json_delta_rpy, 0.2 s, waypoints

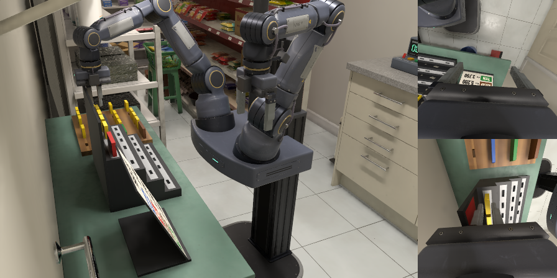R 519 -176 239, 0 0 -100, -99 10 0, 18. L 241 360 331, 0 0 -100, 0 100 0, 110. Base. Camera 788 1098 724, -44 -78 -45, -87 49 0

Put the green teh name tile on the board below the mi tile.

{"right": {"position": {"x": -1.7, "y": -1.4, "z": 32.4}}, "left": {"position": {"x": -0.2, "y": 0.0, "z": 0.0}, "rotation": {"roll": 0.1, "pitch": 0.0, "yaw": 0.0}}, "base": {"forward": -0.1, "left": -0.1, "turn_left": 0.0}}
